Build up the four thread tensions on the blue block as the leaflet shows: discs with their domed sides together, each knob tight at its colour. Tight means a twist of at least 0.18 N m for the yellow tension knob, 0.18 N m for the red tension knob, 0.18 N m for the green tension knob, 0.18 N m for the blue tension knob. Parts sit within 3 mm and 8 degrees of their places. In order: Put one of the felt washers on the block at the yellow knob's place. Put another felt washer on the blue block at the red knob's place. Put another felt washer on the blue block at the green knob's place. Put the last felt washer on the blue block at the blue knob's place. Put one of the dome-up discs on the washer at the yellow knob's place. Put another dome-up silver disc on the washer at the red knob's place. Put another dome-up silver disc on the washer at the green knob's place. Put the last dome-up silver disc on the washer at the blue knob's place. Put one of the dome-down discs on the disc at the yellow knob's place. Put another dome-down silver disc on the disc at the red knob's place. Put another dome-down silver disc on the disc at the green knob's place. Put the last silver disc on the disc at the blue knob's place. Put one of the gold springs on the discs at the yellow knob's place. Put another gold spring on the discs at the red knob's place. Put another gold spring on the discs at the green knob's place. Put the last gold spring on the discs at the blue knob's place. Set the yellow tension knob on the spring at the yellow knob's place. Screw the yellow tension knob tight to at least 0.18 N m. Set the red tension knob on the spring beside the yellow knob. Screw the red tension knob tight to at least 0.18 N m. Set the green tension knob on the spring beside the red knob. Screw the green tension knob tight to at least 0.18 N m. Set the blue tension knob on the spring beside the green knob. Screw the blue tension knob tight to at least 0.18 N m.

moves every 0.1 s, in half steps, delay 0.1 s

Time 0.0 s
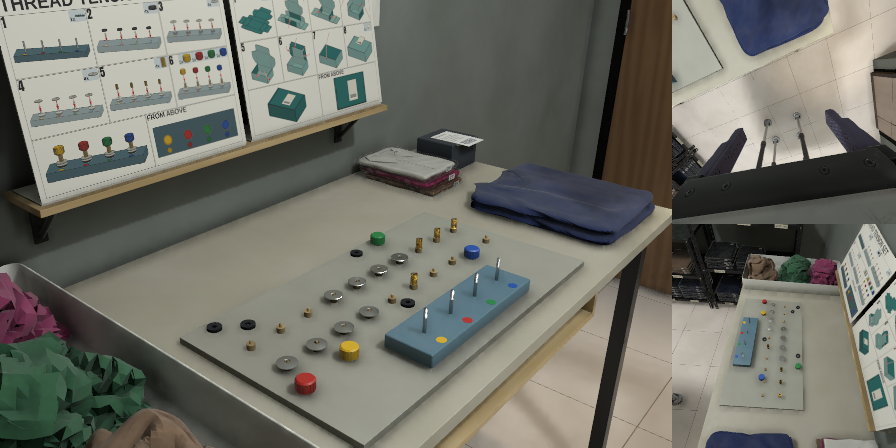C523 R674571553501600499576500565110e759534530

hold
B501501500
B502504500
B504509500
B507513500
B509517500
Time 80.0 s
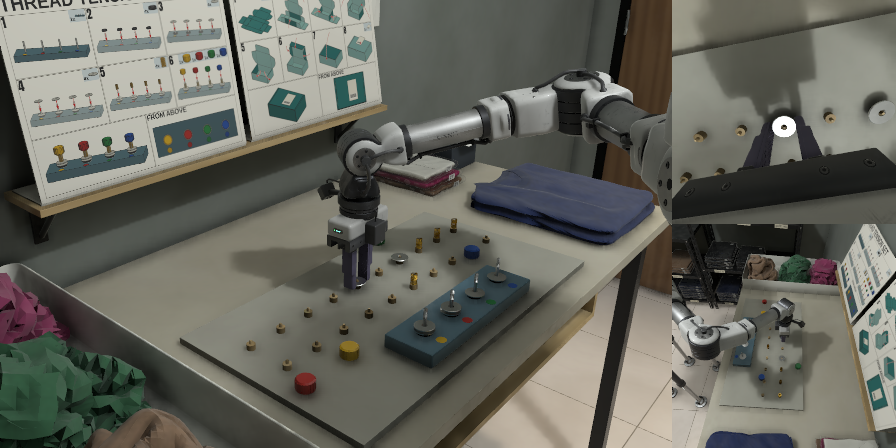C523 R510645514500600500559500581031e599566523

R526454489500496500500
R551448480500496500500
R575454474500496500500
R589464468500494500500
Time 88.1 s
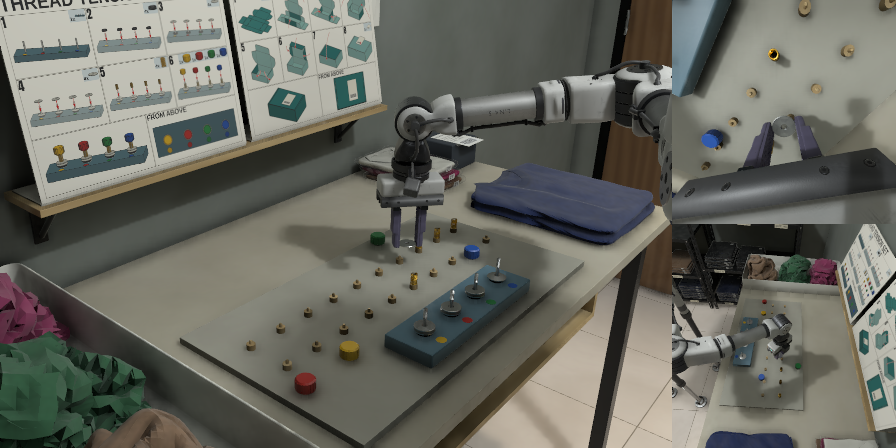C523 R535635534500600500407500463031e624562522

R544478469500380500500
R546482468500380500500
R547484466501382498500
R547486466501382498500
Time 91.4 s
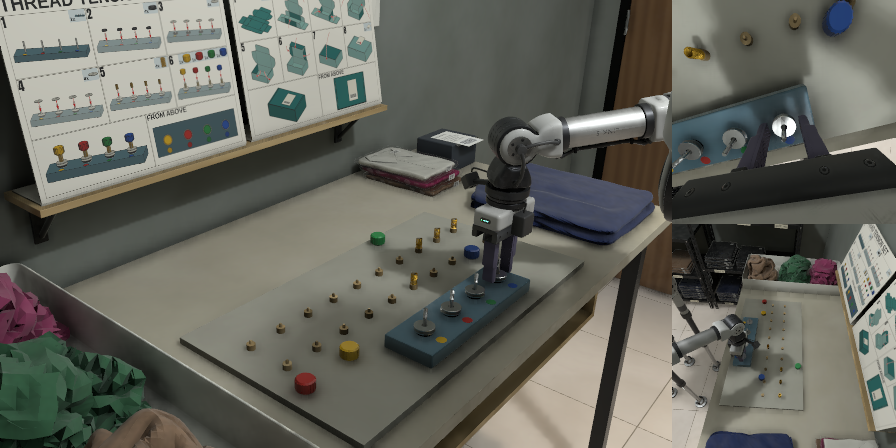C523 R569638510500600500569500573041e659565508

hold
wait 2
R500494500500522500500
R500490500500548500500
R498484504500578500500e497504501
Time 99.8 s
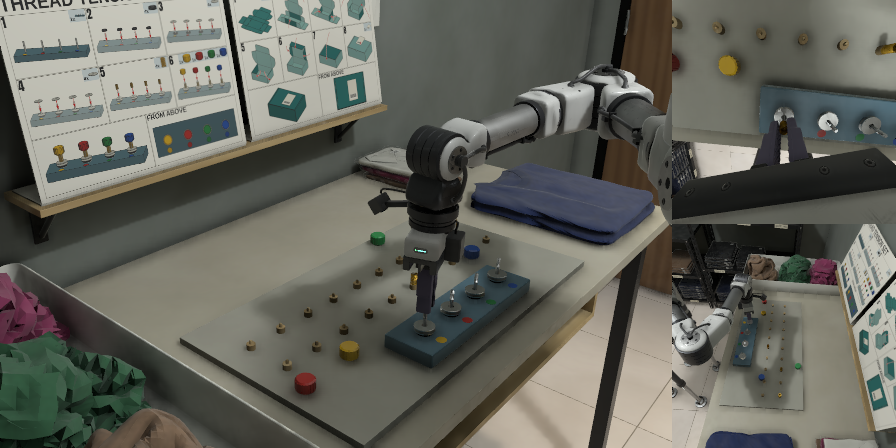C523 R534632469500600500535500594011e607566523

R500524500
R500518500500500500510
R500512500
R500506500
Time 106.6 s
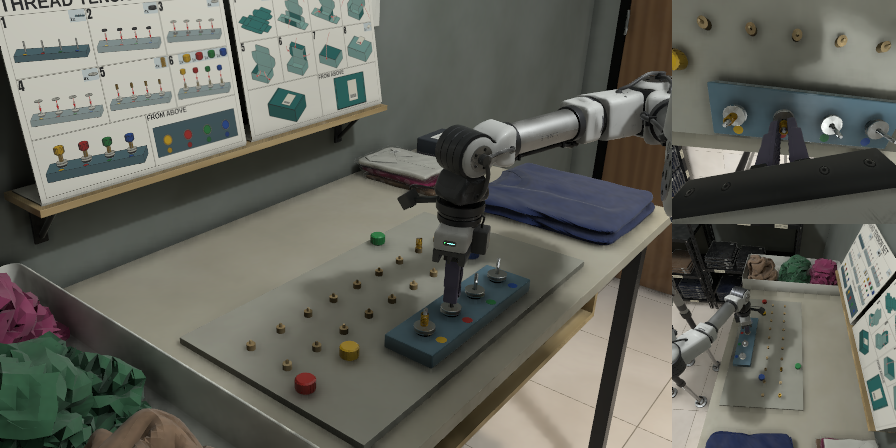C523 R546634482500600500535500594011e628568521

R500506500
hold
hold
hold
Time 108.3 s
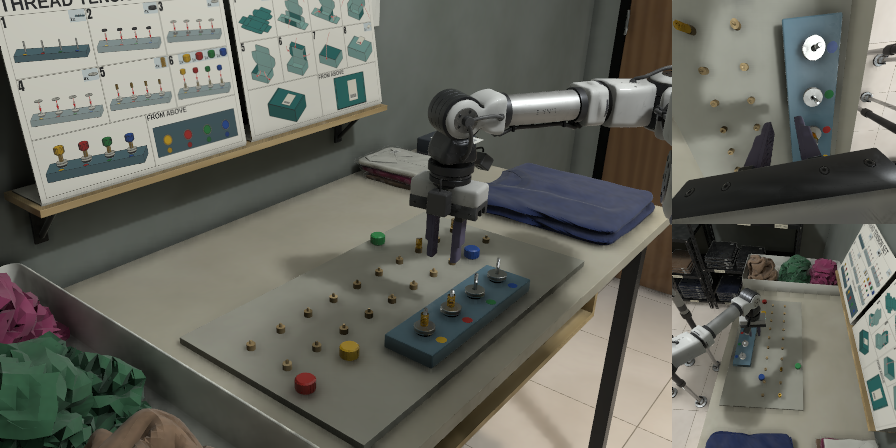C523 R544625502500600500579500439029e633566520

R494506563499610502500e505506498
R493506564499612502500e504508500
R495508565500612500500e497506501
R494512563500610500500e494504503
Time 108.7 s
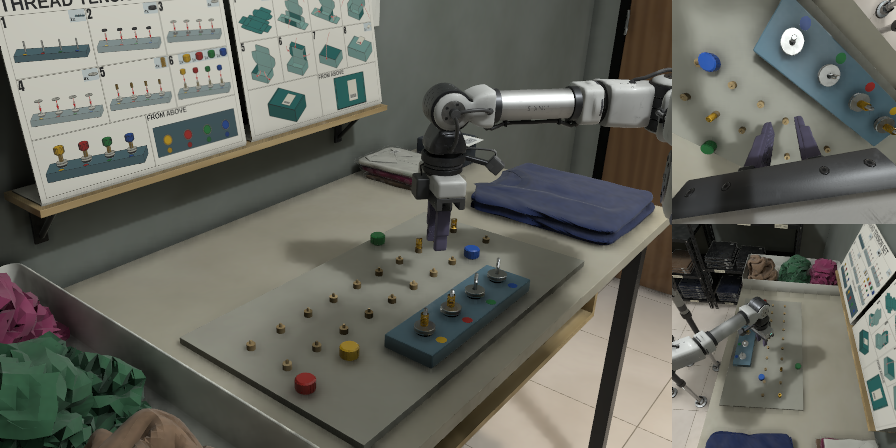C523 R543627517500600499497499400029e634567520

R495512561500610500500e495504502
R494512563500610500500e495510502
R494512563502610501500
R494514563502610501500
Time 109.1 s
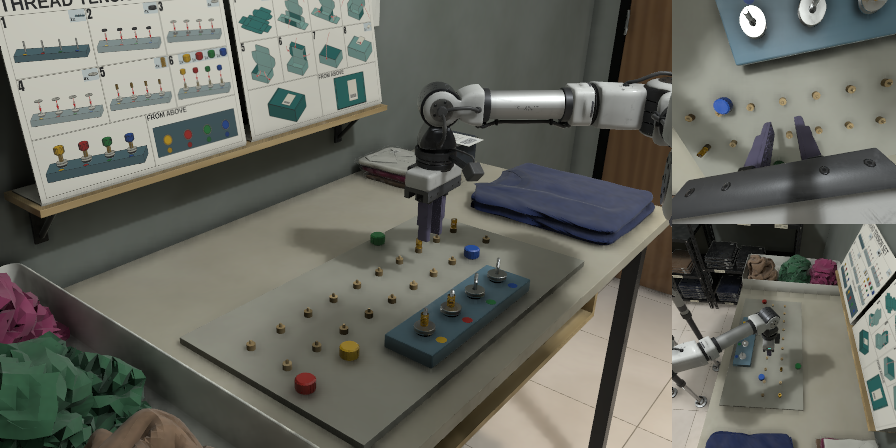C523 R542630531500600500424500435029e632569520

R493514560500610500500
R495516556499612502500
R497514548500612500500
R497514541500610500500e490514502
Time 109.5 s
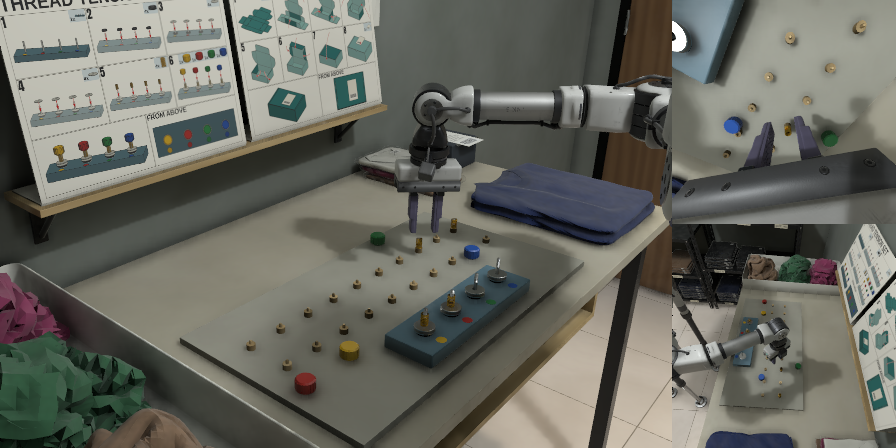C523 R541633543500600500401500512029e629570521

R497512532500610500500e490514502
R498512526500606500500e493512501
R500508518500578500500e496510500
R500506509500546500500
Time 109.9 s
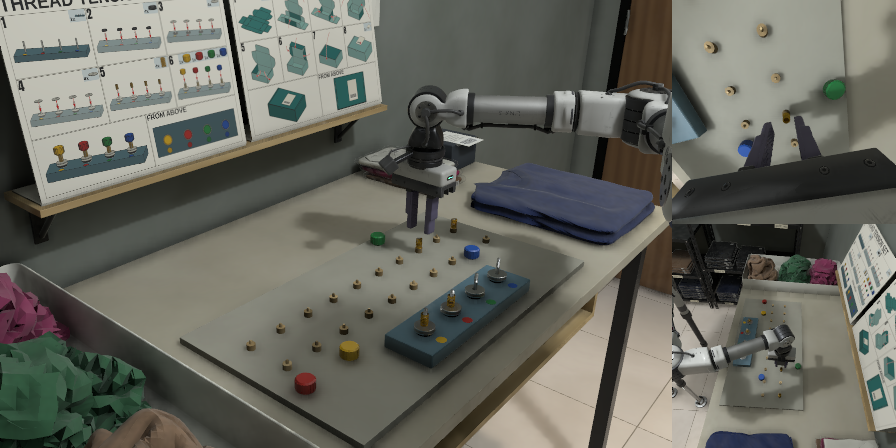C523 R540635549500600500431500572029e627572521

R499504502500522500500
hold
hold
hold
R500510500
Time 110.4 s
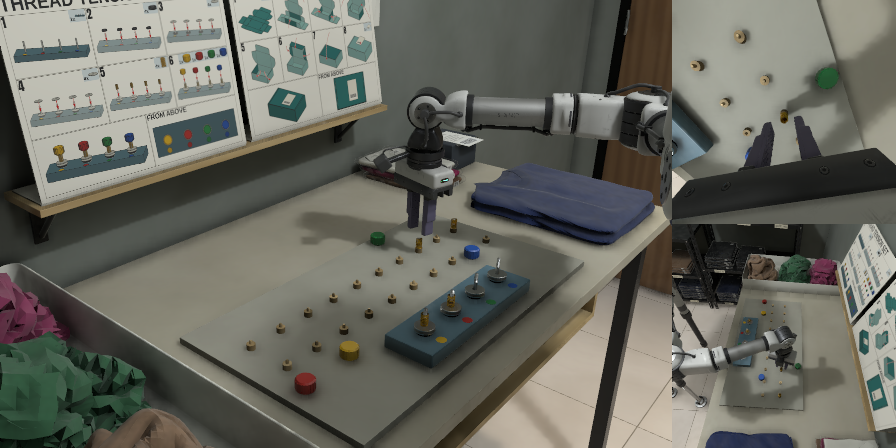C523 R540636549500600500442500581029e626573521

R501522503
R501530503
R500530500
R498522499
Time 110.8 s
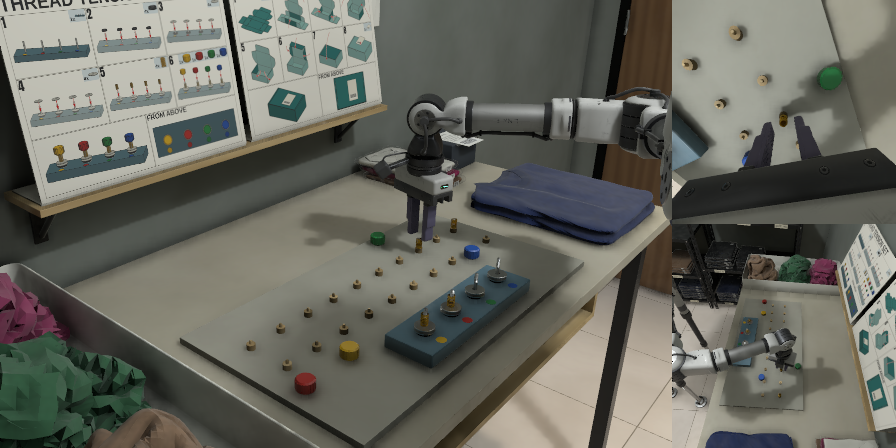C523 R540640549500600500442500581029e626575521

R500514500500500500480
R500508500
hold
hold
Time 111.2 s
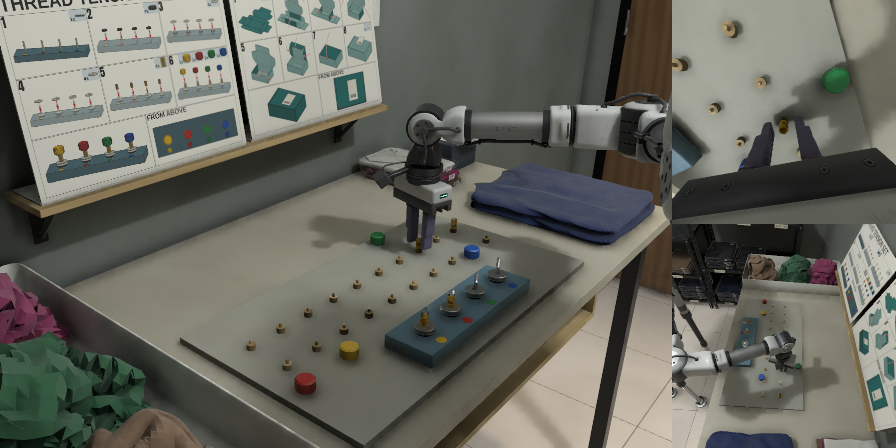C523 R540643549500600500442500581029e626577521

R502500501
hold
R500500500500500500497
hold
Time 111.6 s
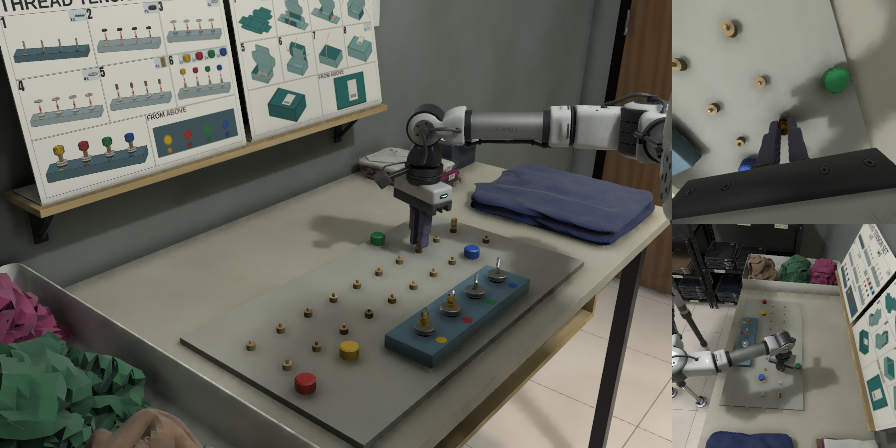C523 R540644549500600500442500581011e626577521

R500500500
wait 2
R500494500500478500500
R500488500502452501500
R501478498502422501500
R501472494501398498500
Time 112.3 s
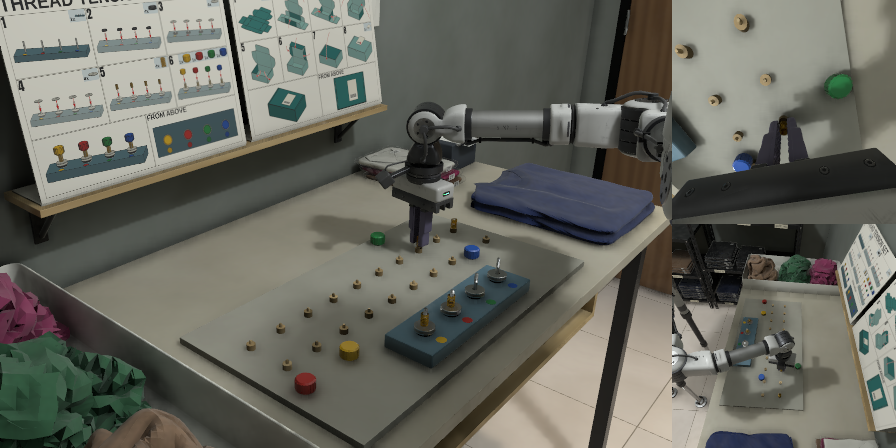C523 R540642549500600500424500565011e627575521

R505468482501386498500
R510468469500384500500
R515470458500384500500e528486494
R517474450501384498500e526492493
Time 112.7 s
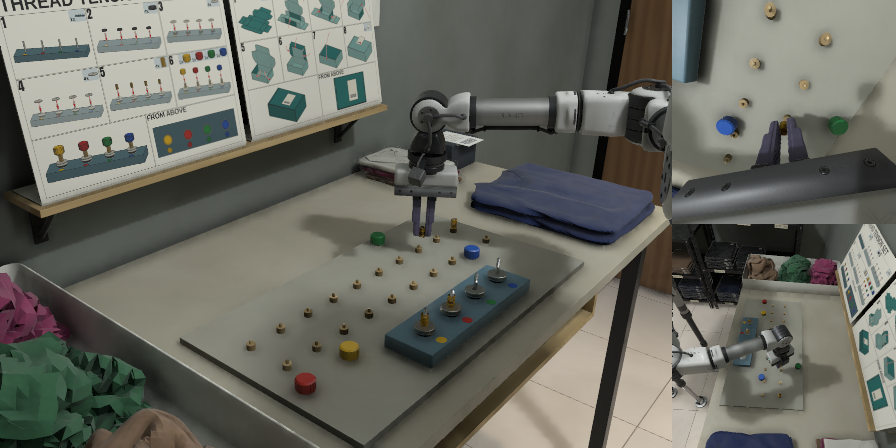C523 R542635545500600500401500486011e630570521

R517480446501382498500e526486493
R517484446500382500500e526482493
R518488444500384500500e526490493
R516484443500384500500e524492492
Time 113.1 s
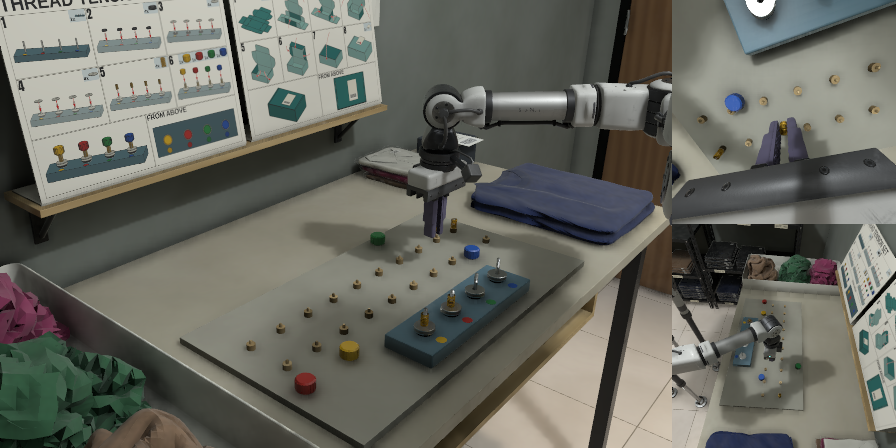C523 R545631533500600500448500415011e636567519

R519488442501384498500e520494492
R519490442501384498500e520496492
R518492444499384497500
R518492444499384497500
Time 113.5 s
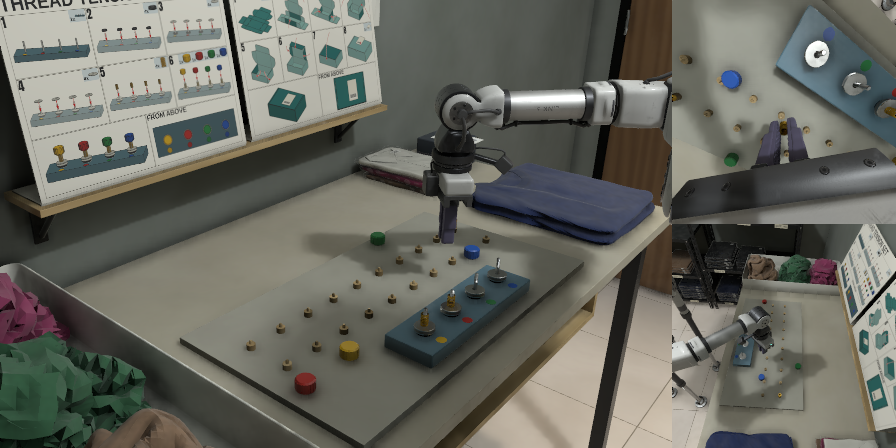C523 R549628520500600501531501405011e641566517

R518494444500384500500
R518494444500384500500
R517496446501384498500e512504495
R515498449499384497500
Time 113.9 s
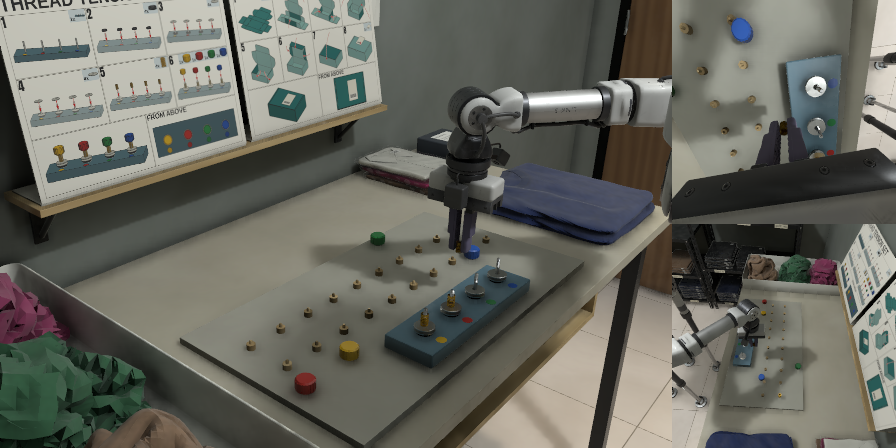C523 R553627508500600501593501463011e644565516

R512500455499384497500
R511500461500384500500
R510502469500384500500
R508504477501388498500
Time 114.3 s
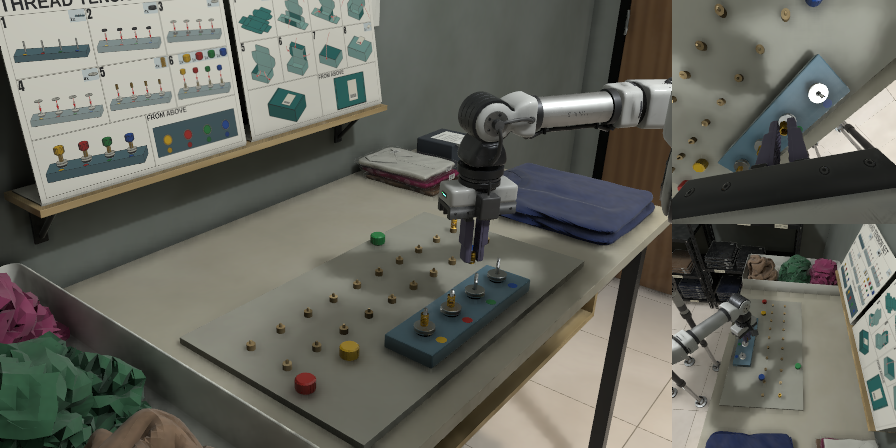C523 R556626500500600500593500537011e646565515

R506504485499416497500e502508501
R502504492498450499500
R501502498500478500500
hold
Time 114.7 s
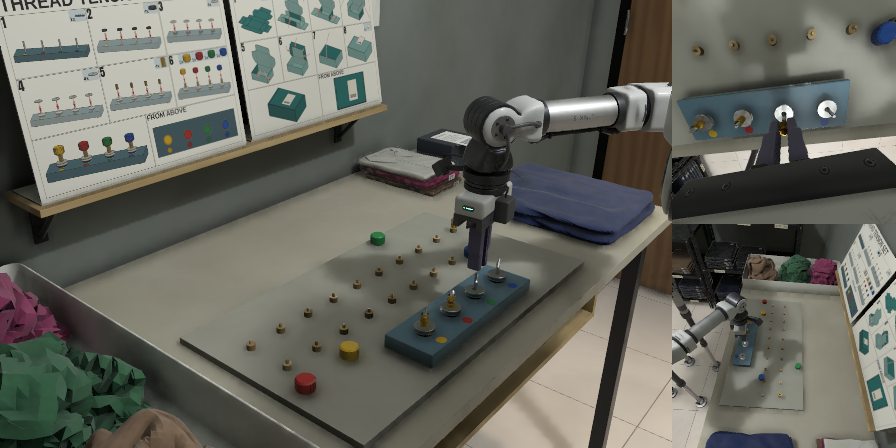C523 R557627496500600500553500585011e646566515

hold
R500500500
hold
R500504500
R500508500
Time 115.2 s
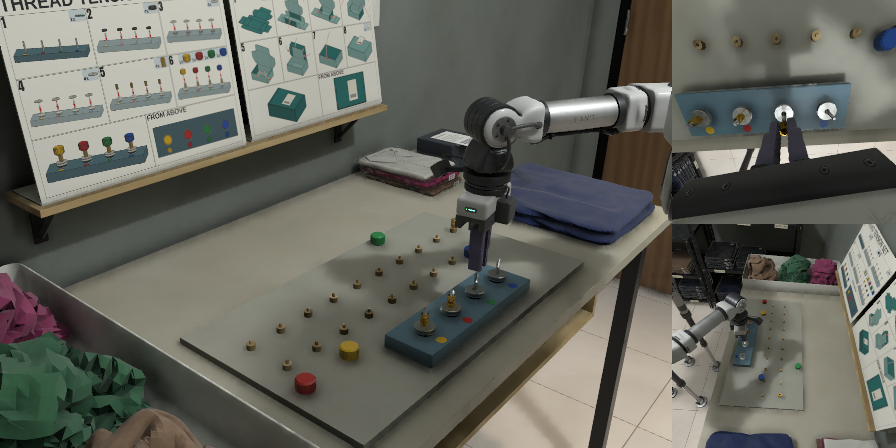C523 R557627496500600500551500586011e646566515

R500514500
R500518500
R500524500
R499528502
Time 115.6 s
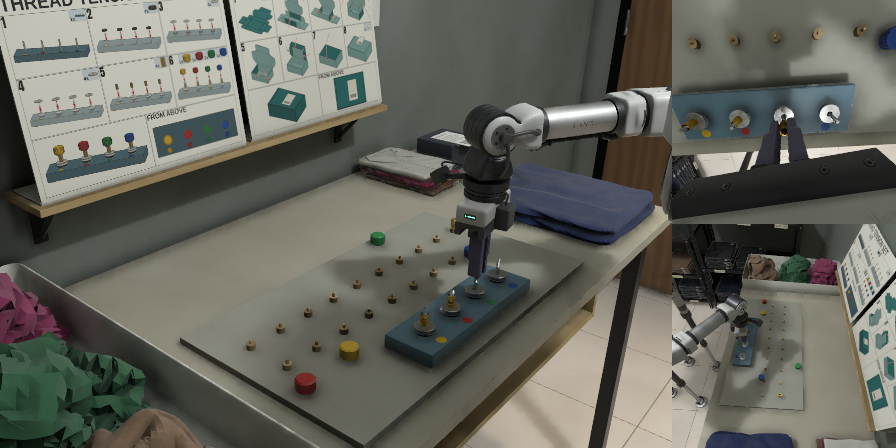C523 R557631496500600500551500586011e646567515

R500526500
R498518499500498500510
R500510500
R500506500
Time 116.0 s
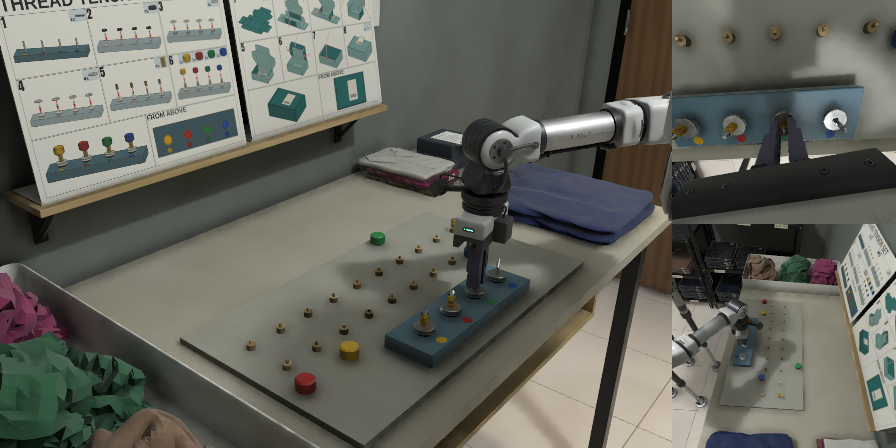C523 R557635496500600500550500586011e646569515

hold
hold
R500500500
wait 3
R500492500500522500500
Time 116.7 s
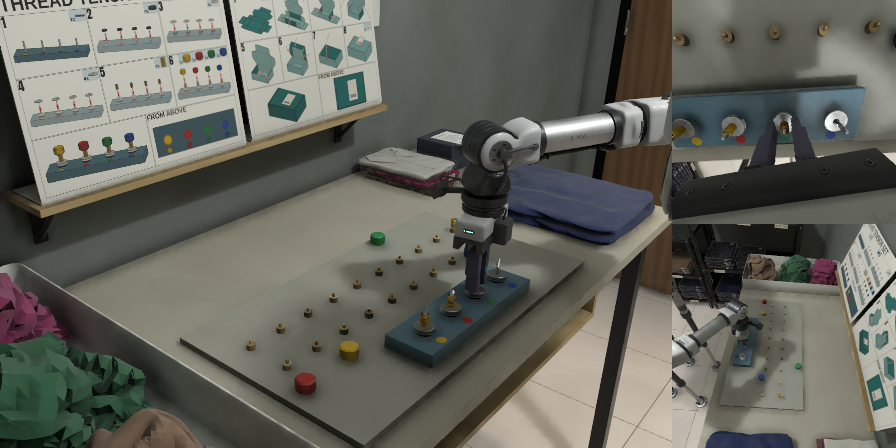C523 R557636496500600500550500586021e646570515

R500482500500548500500
R500468504500578500500
R500458509499600502508
R500454525499610502500e510490498
